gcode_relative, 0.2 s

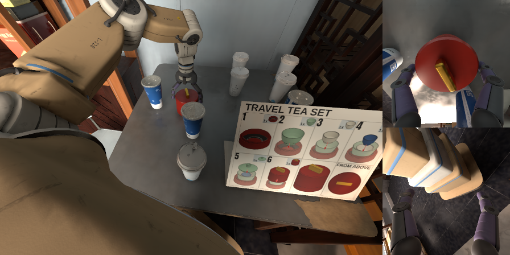R 173 -283 723, -28 60 -75, 75 -35 -56, 126, tips 0 -74 146, 0 74 147. L 497 399 835, -1 0 -100, 45 -90 0, 123, tips 0 70 146, 0 -69 146. Base. Camera 88 46 1286, 49 39 -78, 62 -78 0

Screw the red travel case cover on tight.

T2 G91 G1 X0.1 Y0.0 Z16.3
